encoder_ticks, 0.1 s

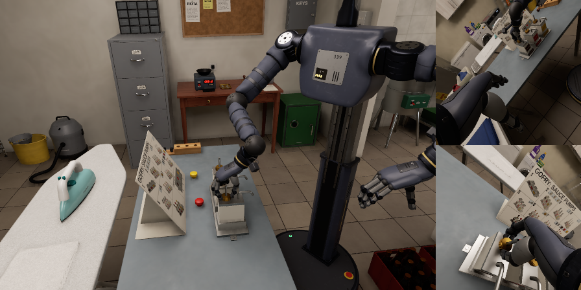R joints 46 17 -76 81 13 -89 101, 558 -90 152, 0 1 -100, 79 -61 -1, 26, tips 14 26 124, 24 66 125, 7 68 125, -10 42 56, -22 42 51. L joints 74 91 -91 109 113 -46 -51, 420 381 327, 0 0 -100, -57 82 0, 96, tips 15 12 123, 21 -106 124, 4 -106 125, -13 -107 122, -28 -104 102. Torso joints 936. Base. Camera 1128 551 807, -57 -68 -46, -76 65 -2
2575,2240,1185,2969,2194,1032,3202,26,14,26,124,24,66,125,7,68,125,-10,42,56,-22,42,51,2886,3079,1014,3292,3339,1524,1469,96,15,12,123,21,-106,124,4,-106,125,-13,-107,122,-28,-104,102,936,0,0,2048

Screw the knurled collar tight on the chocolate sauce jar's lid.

2573,2120,1263,2808,2196,872,3398,11,17,48,117,22,56,122,6,57,121,-11,42,56,-22,42,51,2887,3080,1014,3292,3339,1522,1470,96,15,12,123,21,-106,124,4,-106,125,-13,-107,122,-28,-104,102,935,0,0,2048
